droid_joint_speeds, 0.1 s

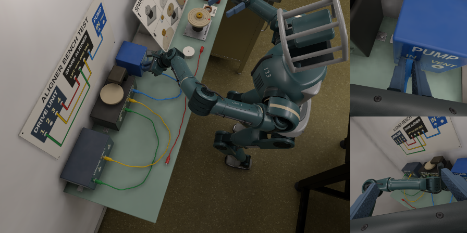R joints 79 31 -18 132 -108 83 59, 372 -64 398, 62 77 -13, 68 -62 -39, 110. L joints 114 15 -126 86 -111 51 85, 643 80 58, 69 3 -72, 2 -100 -2, 13. Torso joints 317. Base. Camera 312 725 1229, 10 -36 -93, -95 -30 2

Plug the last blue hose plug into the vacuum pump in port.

[-0.01, 0.00, 0.00, -0.01, 0.00, -0.01, -0.01, 0.00, -0.01, -0.01, 0.00, -0.01, 0.01, 0.00, -0.01, 0.76, 0.000, -0.004, 0.001, 0.01]
